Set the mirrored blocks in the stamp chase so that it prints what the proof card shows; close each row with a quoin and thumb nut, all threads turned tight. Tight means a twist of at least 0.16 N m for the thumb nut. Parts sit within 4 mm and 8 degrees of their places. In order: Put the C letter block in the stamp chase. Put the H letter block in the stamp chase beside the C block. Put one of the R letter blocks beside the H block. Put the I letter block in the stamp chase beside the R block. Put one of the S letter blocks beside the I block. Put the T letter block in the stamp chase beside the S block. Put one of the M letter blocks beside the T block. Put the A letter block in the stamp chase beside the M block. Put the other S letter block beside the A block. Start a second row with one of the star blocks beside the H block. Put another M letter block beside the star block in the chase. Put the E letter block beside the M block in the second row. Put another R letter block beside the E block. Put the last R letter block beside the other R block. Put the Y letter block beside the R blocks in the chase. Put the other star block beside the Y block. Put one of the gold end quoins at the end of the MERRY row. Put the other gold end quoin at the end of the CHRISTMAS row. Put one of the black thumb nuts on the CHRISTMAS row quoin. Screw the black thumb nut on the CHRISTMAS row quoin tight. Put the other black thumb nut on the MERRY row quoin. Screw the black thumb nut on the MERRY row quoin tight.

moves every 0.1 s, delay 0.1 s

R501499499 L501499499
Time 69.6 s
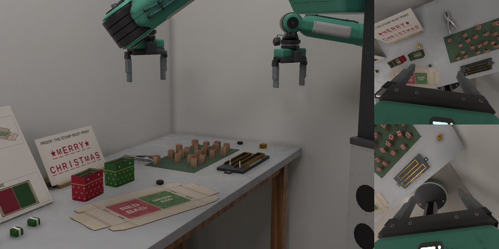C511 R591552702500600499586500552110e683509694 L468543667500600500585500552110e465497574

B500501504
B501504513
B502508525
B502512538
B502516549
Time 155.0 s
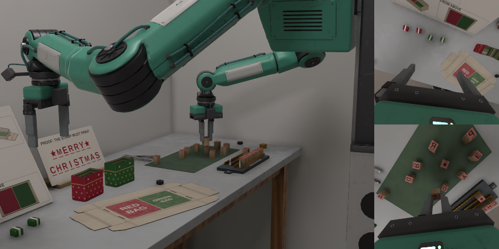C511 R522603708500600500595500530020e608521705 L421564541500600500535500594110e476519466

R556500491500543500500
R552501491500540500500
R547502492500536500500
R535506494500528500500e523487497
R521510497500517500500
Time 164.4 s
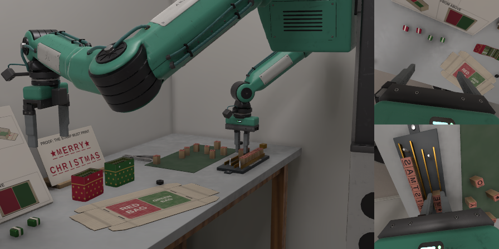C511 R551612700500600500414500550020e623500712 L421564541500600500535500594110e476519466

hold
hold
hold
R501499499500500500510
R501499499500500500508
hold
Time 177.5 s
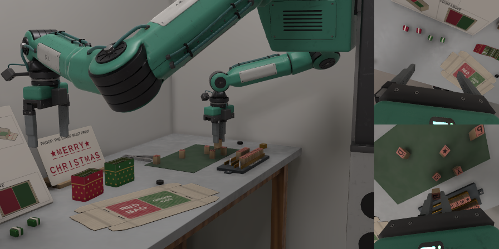C511 R531603701500600500580500560020e620522701 L421564541500600500535500594110e476519466

R520499485500545500500
R520500485500545500500
R520500485500545500500
R518500486500543500500
R516502488500536500500
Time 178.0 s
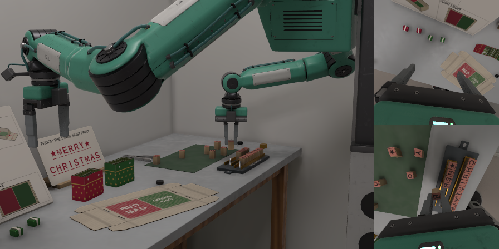C511 R541603693500600500598500481020e631528690 L421564541500600500535500594110e476519466

R512504491500527500500
R506508495500515500500
R503512498
R501511500501501500500
R501507500
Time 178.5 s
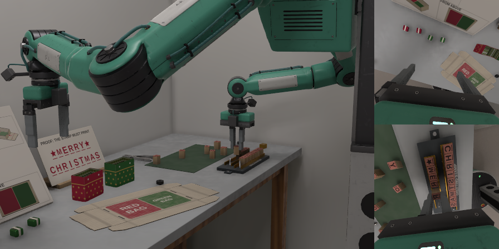C511 R545607690500600500586500449020e636535680 L421564541500600500535500594110e476519466

R501503499
hold
hold
hold
R500501501
R501502502
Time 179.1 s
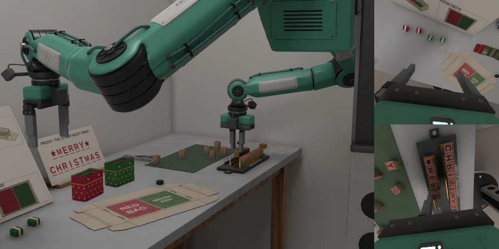C511 R545608690500600500586500449020e636535679 L421564541500600500535500594110e476519466

R501504502
R501506501
R501507500
R501506501
R501504500
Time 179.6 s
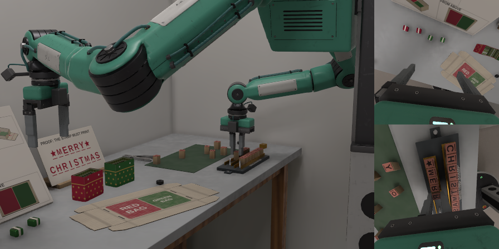C511 R545612691500600500586500449020e635536678 L421564541500600500535500594110e476519466

R501503500
hold
hold
R501499500
hold
hold
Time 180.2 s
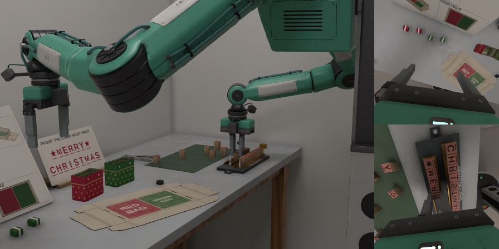C511 R545612692500600500586500449020e635536678 L421564541500600500535500594110e476519467

hold
R500499499500500500510
R500499499500500500508
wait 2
R501498500
R501495500
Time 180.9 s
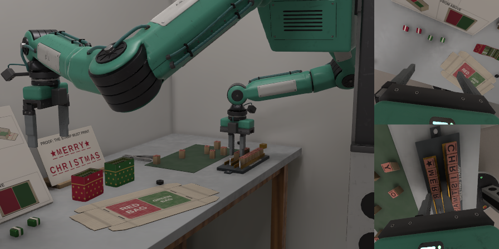C511 R545612691500600500586500449028e635536678 L421564541500600500535500594110e476519466

R501490501
R499485506
R497484514500499500503
R493489525
R490495534500499500500
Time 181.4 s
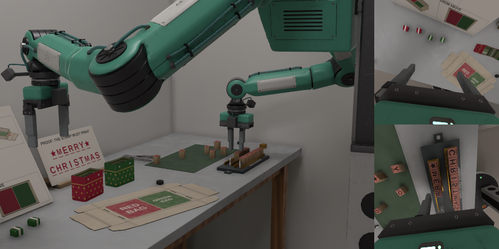C511 R545607695500600500586500450031e635534681 L421564541500600500535500594110e476519466

R488499540500498500500
R488501543
R489504541500498501500
R490505535
R493504525500499500500
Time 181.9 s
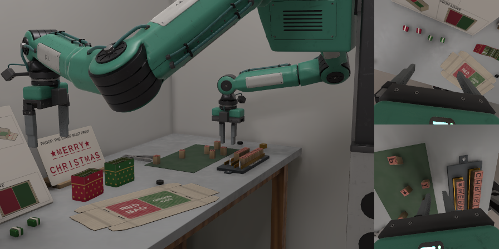C511 R538607716500600500588500452031e625533688 L421564541500600500535500594110e476519466

R496502515
R499500506
hold
hold
hold
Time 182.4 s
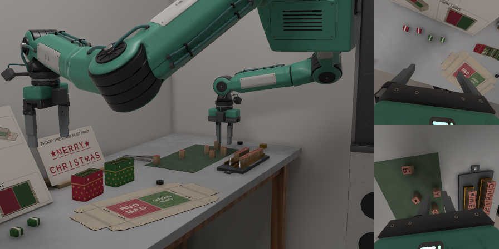C511 R536609723500600500588500453031e621533690 L421564541500600500535500594110e476519466

R500502499
R500506499
R501510499
R501512499
R501510499
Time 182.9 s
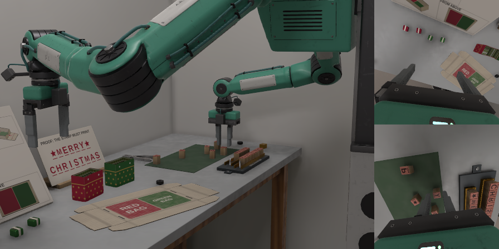C511 R536611723500600500588500453031e620534689 L421564541500600500535500594110e476519466

R500507499500500500469
hold
R501500500
hold
R501499500
R501494499
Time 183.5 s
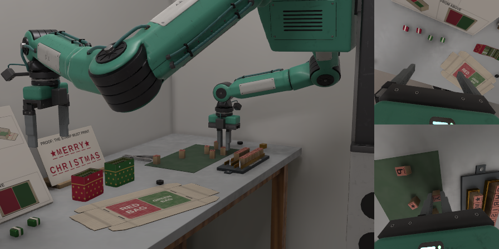C511 R536615723500600500588499453020e619536688 L421564541500600500535500594110e476519466

R501487499e503494506
R501478499
R501473499500498500500
R501477496500492500500
R502484492500484500500
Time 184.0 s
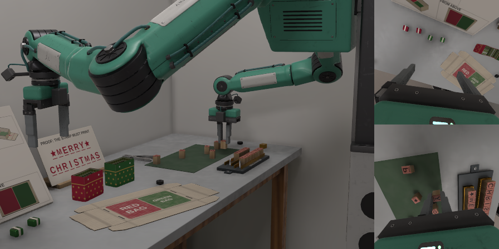C511 R536607723500600500589500454020e622532691 L421564541500600500535500594110e476519466

R503491488500472500500
R503496484500462500500
R504499481500456500500
R504500480500454500500
R504499480500453500500
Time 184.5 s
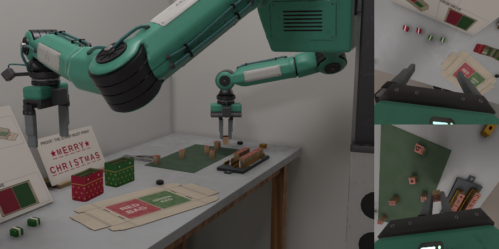C511 R537603716500600500600500508020e626524696 L421564541500600500535500594110e476519466

R503499480500453500500
R504499480500454500500
R504499480500454499500
R504499480500454499500
R503499480500453500500
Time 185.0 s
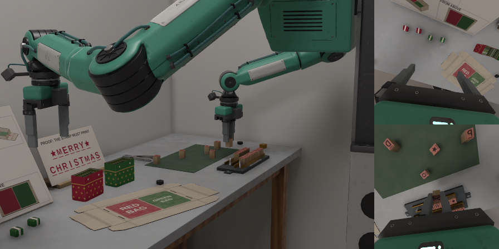C511 R539603706500600501558499581020e627515703 L421564541500600500535500594110e476519466

R504499480499453500500
R504499480500453500500
R504499481500454500500
R504499480500454499500
R504499480500454500500
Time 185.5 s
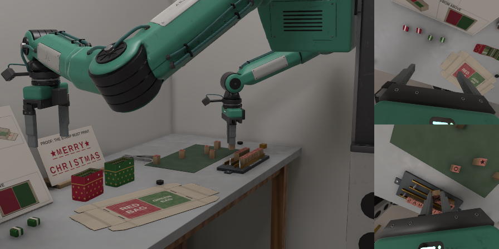C511 R541603696500600500475500597020e625509708 L421564541500600500535500594110e476519466

R504499481500456500500
R503501484500463500500
R503504488500472500500
R502508492500484500500
R501511496500494500500
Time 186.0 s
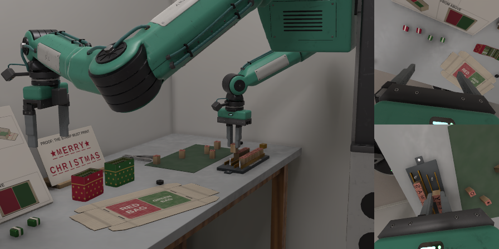C511 R542604687500600500417500556020e622506710 L421564541500600500535500594110e476519466

R501510499
R501507500500500500500
hold
R500501499
hold
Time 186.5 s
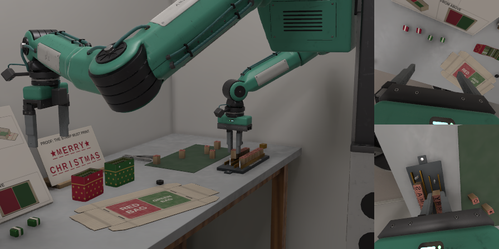C511 R542608686500600500414500551020e622509708 L421564541500600500535500594110e476519466

hold
R502500502
R503501504
R503504504
R502506501
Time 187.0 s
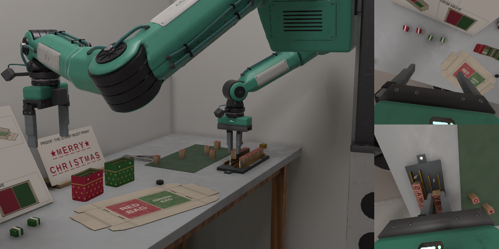C511 R543609687500600500414500551020e622509708 L421564541500600500535500594110e476519466

R501506500
R501506500
R501504500
R501503500
hold
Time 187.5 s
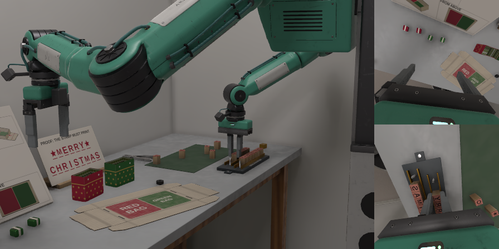C511 R543612688500600500414500551020e622511708 L421564541500600500535500594110e476519466

hold
hold
R501499500
hold
hold
hold
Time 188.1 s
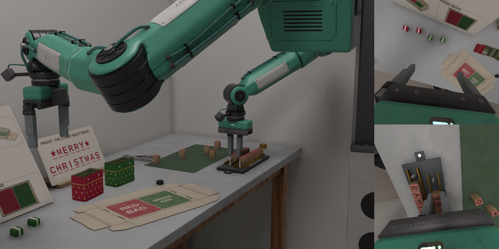C511 R543612688500600500414500551020e622511708 L421564541500600500535500594110e476519466

R500500499500500500510
R500500499500500500508
hold
hold
R501497499
R501494499
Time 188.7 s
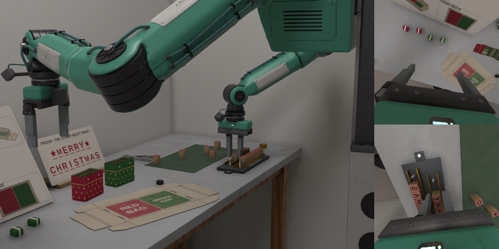C511 R543613688500600500414500551028e621511707 L421564541500600500535500594110e476519466

R500490501500501500500
R498485505500504500500
R493484513501511500503
R487489524500521500500
R482494533500528500500
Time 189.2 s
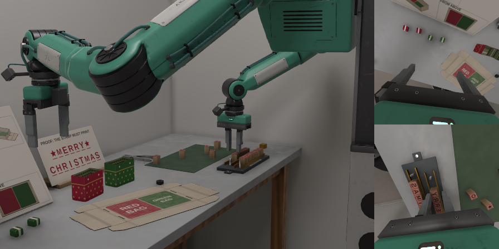C511 R542607691500600500418500557030e622508709 L421564541500600500535500594110e476519466

R478497539500533501500
R477499542500536501500
R477500543500538500500
R477502542500537500500
R478504539501534500500
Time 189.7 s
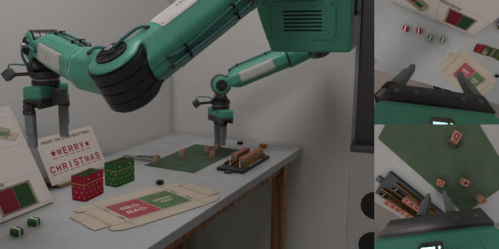C511 R530606712500600500466501594031e616514708 L421564541500600500535500594110e476519466

R481504534501529500500
R487503524501521501500
R493502515501513500500
R497501506501506500500
hold
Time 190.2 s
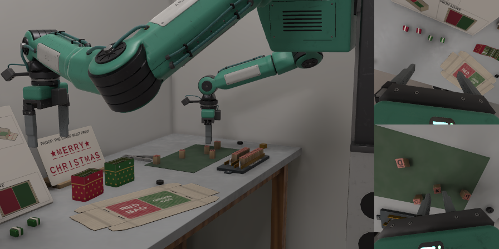C511 R522609728500600500513500599031e606522705 L421564541500600500535500594110e476519466

R501499499
hold
hold
R501499498
R502500498
R503502498
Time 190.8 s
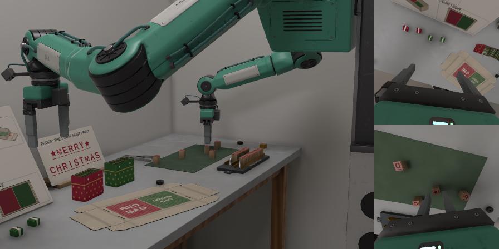C511 R521609728500600500514500599031e606522704 L421564541500600500535500594110e476519466

R503505498
R501509498
R500510499
R500508499
R501505500500500500469
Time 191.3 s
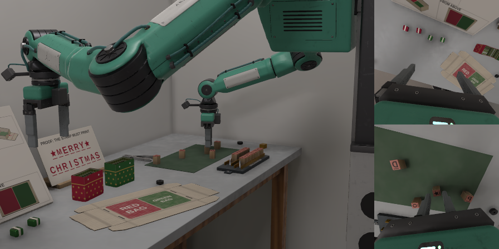C511 R522613727500600500514500599031e605524703 L421564541500600500535500594110e476519466

hold
hold
hold
R501497499
R501492499
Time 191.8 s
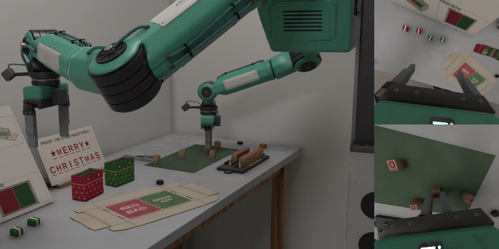C511 R522614728500600500514500599020e605524703 L421564541500600500535500594110e476519466

R501485499
R501478498500501500500
R503475495500505500500
R505479488500514500500
R509486480500524500500
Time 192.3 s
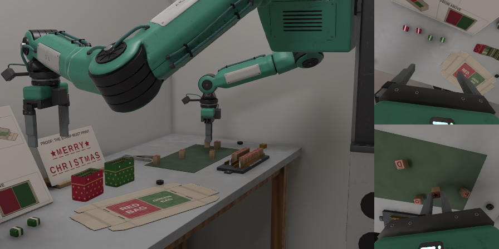C511 R522606727500600500517500598020e608520705 L421564541500600500535500594110e476519466

R512493473500532500500
R513498469500537501500
R514500467500540501500
R514500467499541500500
R514499467499541500500
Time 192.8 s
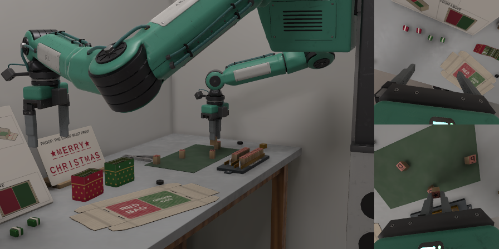C511 R528603713500600500569500572020e617522702 L421564541500600500535500594110e476519466

R514499466500541500500
R514499467500541500500
R514500467500541500500
R515500467500541500500
R514501468500539500500
